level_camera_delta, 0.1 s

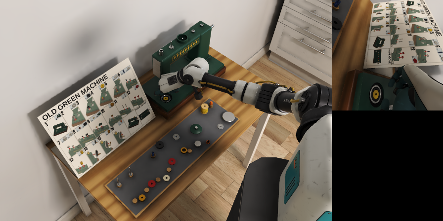R 3 1131 955, -13 92 36, -96 -3 -27, 16, tips 17 25 106, 17 68 108, 6 44 73, -10 40 64, -22 41 57. Base. Camera 1222, 0 80 61, 100 0 0

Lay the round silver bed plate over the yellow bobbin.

R504493496500500500500t499499500i500500500m500500500r500501502l501498503 B500500500
